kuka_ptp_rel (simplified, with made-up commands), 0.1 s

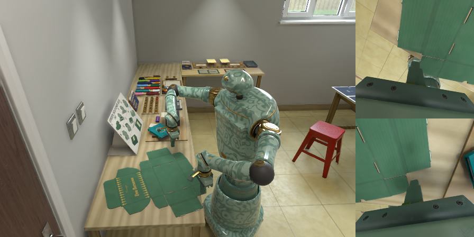R joints 97 54 -101 124 110 -97 101, 412 -218 55, -1 -1 -100, 1 -100 1, 0. L joints 111 49 -116 124 109 -84 98, 413 208 55, 0 1 -100, -1 -100 -1, 0. Torso joints 258. Base. Camera 862 958 990, -33 -80 -50, -92 38 0

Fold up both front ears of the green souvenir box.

R: PTP_REL {A1 -0.40, A2 -0.24, A3 -0.08, A4 -0.12, A5 -0.52, A6 0.26, A7 0.08}
L: PTP_REL {A1 -0.41, A2 -0.21, A3 -0.05, A4 -0.19, A5 -0.46, A6 0.25, A7 0.05}
L: GRIP(0.4)
